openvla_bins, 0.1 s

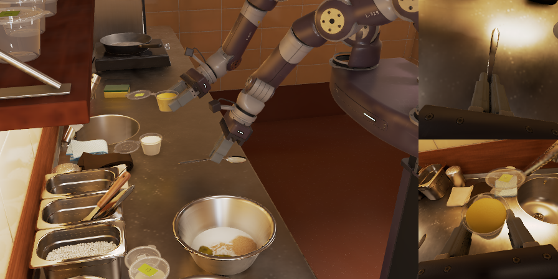R -117 -111 1366, -79 61 -11, -43 -41 81, 57. L 18 45 1244, -50 80 34, -16 -47 87, 7. Camera 676, 0 -89 -46

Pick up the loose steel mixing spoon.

131 135 115 127 120 124 138 121 115 118 129 137 139 17
